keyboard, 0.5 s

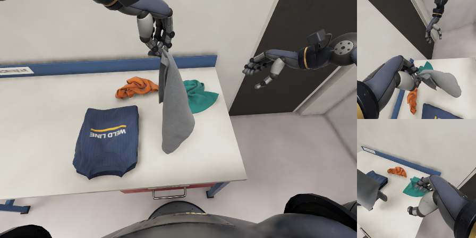R 250 391 415, -55 82 -16, -28 0 96, 60, tips 15 10 124, 21 84 125, 4 84 125, -13 85 122, -28 87 109. L -46 239 349, 3 100 4, -75 5 -66, 1, tips 19 -42 122, 21 -60 126, 4 -56 124, -12 -53 122, -27 -55 110. Base. Head -6 57. Camera 1592, 0 84 54, 100 0 0

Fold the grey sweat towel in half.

R> a10 f6 w6 k1 q1 j5 x1 L> a7 s13 e13 x1
